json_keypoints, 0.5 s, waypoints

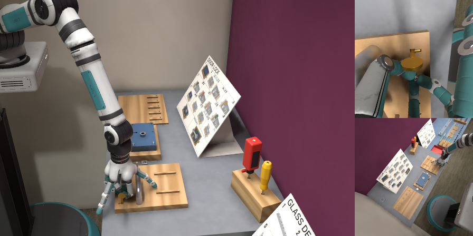R 439 -384 843, 0 0 -100, -47 88 0, 5, tips 0 -9 133, 106 -35 135, 7 10 133, -6 8 133, -105 -34 135. Base. Camera 452 -1350 1713, 15 85 -51, 99 -16 2
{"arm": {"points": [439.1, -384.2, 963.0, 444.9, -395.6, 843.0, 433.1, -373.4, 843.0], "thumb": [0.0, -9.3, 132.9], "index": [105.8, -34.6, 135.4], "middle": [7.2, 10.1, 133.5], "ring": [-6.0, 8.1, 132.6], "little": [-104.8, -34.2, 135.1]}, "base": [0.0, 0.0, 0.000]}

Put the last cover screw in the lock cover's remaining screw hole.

{"arm": {"points": [439.8, -376.5, 1005.8, 444.4, -385.6, 885.8, 435.0, -367.9, 885.8], "thumb": [0.0, -6.0, 130.8], "index": [102.3, -33.5, 138.4], "middle": [5.0, 6.5, 131.1], "ring": [-4.1, 6.0, 131.5], "little": [-97.6, -31.7, 140.7]}, "base": [-0.1, 0.1, 0.000]}
